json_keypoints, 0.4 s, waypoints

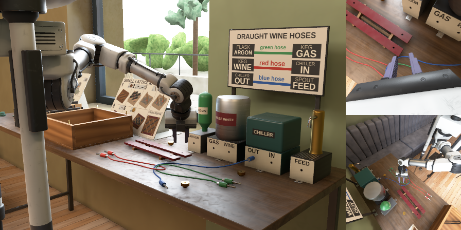R 737 -12 105, 36 34 -87, 68 -73 0, 31. Base. Camera -224 -923 454, 70 69 -19, 70 -71 0
{"arm": {"points": [693.7, -52.3, 209.5, 719.7, 6.8, 105.2, 754.3, -30.2, 105.2]}, "base": [0.0, 0.0, 0.000]}

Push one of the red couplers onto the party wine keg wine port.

{"arm": {"points": [656.1, 59.4, 208.5, 652.7, 124.3, 104.5, 700.1, 106.5, 104.2]}, "base": [0.1, 0.0, 0.000]}
